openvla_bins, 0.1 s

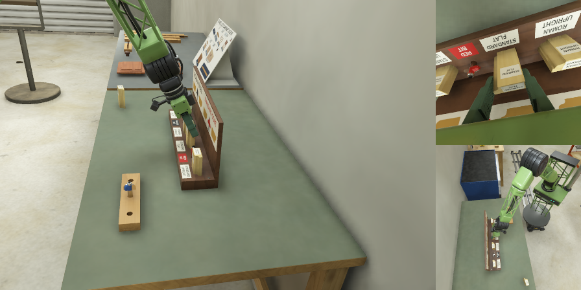R -78 -46 1109, 36 77 53, -20 -49 85, 51. Camera 601, 7 -87 -49

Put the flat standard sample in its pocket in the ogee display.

128 128 128 128 128 128 101
